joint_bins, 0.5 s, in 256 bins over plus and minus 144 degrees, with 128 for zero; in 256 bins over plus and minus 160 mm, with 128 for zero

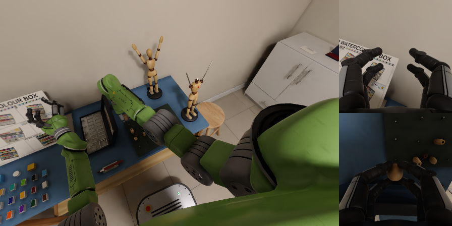R joints -25 31 39 25 140 117 -23, 595 44 845, 1 0 -100, -99 -16 -1, 8, tips 19 -12 146, 18 11 146, -18 12 146, -18 -12 146. L joints 10 -31 78 36 -142 -31 -98, 656 358 1028, 88 39 27, 32 -91 26, 51, tips 19 34 147, 18 -34 146, -18 -34 147, -18 34 146. Torso joints 683. Base. Head -23 56. Camera 99 -26 1518, 52 -22 -83, -39 -92 0

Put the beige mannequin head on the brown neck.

128 128 128 128 128 129 128 0 128 128 129 128 129 129 128 129 129 128 128 129 128 128 128 128 128 128 128 104 128 128 128 128 128 128 128 128 128 128 128 128 128 128 128 128 128 128
